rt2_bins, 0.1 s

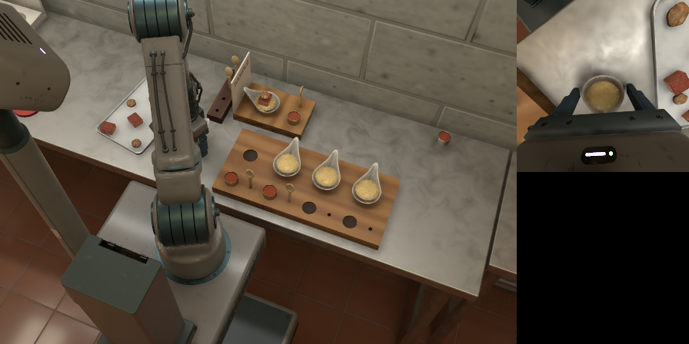R 380 175 24, 1 0 -100, 39 92 1, 88. Base. Camera -364 -349 1279, 49 22 -85, 39 -92 -1

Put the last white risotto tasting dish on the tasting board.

0 128 128 128 128 128 128 100 128 128 128
